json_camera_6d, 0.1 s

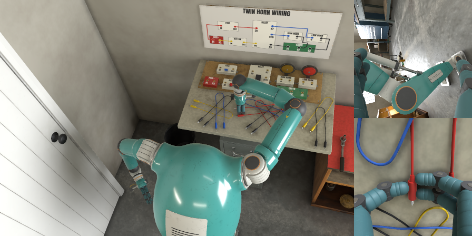R 345 -50 1782, 17 54 82, 1 83 -55, 7, tips 0 -14 128, 12 11 129, -12 11 129. L -166 510 1996, 46 86 -22, -5 27 96, 126, tips 0 75 145, 12 -74 147, -12 -74 147. Base. Camera 2340, -16 -56 -82
{"right": {"position": [0.345, -0.050, 1.782], "rotation": [0.985, -0.102, -0.138, 0.009, 0.833, -0.553], "gripper": 0.007, "thumb": [0.000, -0.014, 0.128], "index": [0.012, 0.011, 0.129], "middle": [-0.012, 0.011, 0.129]}, "left": {"position": [-0.166, 0.510, 1.996], "rotation": [-0.886, 0.431, -0.169, -0.053, 0.269, 0.962], "gripper": 0.126, "thumb": [0.000, 0.075, 0.145], "index": [0.012, -0.074, 0.147], "middle": [-0.012, -0.074, 0.147]}, "base": [0.000, 0.000, 0.000]}

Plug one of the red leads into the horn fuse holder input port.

{"right": {"position": [0.344, -0.056, 1.774], "rotation": [0.985, -0.101, -0.138, 0.008, 0.833, -0.553], "gripper": 0.005, "thumb": [0.000, -0.013, 0.128], "index": [0.012, 0.009, 0.130], "middle": [-0.012, 0.010, 0.130]}, "left": {"position": [-0.166, 0.510, 1.997], "rotation": [-0.886, 0.431, -0.170, -0.053, 0.270, 0.962], "gripper": 0.126, "thumb": [0.000, 0.075, 0.145], "index": [0.012, -0.074, 0.147], "middle": [-0.012, -0.074, 0.147]}, "base": [0.000, 0.000, 0.000]}
